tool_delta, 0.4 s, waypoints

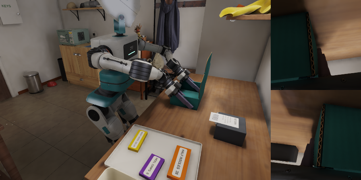R 311 499 792, 69 62 -38, 49 -1 87, 10. L 431 495 1000, 70 60 -39, 49 0 87, 9. Base. Camera 519, -1 44 90, 100 2 0

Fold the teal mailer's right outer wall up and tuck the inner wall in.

R497500502501497499490 L500498503501500500491 B500500500
